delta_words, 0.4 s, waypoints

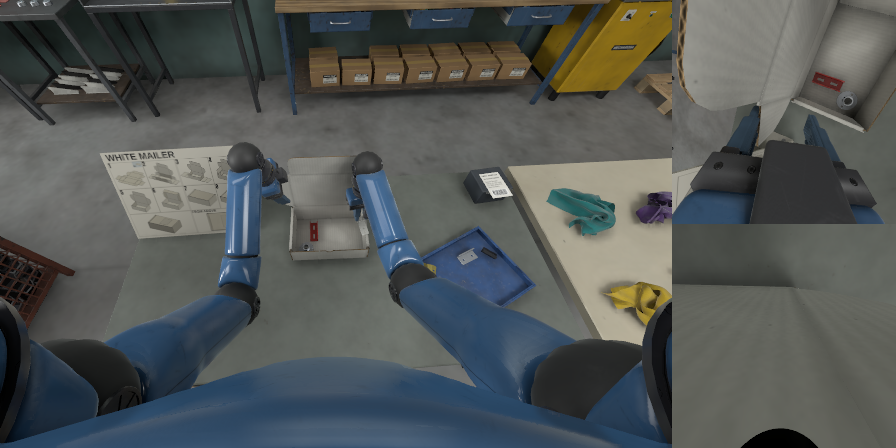R 81 733 491, 1 100 -1, 97 0 25, 20. L -163 643 523, 18 92 35, 21 31 -93, 63. Base. Head 0 58. Camera 841, 0 85 53, 100 0 0

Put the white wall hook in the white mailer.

R left 34 down 5 away 16 cw 1 close 19 L down 1 tipaway 0 close 1 B500500500
